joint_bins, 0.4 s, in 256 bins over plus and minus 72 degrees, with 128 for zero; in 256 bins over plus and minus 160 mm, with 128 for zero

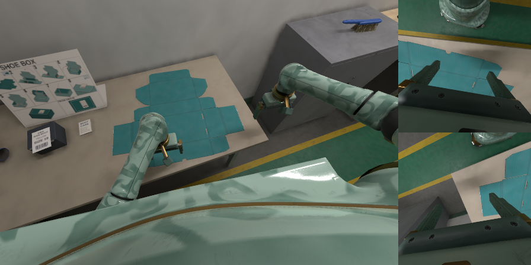R joints 36 56 -54 87 90 -91 51, 417 -399 943, 0 0 -100, 0 100 0, 110. L joints 10 -1 -33 96 52 -131 81, 341 66 911, 0 0 -100, 0 100 0, 110. Torso joints 501. Base. Head -12 62. Camera 87 -14 1520, 46 -10 -88, -22 -98 0

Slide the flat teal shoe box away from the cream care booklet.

128 129 128 130 128 129 129 255 128 128 128 130 128 127 129 255 99 128 128 128 128 128
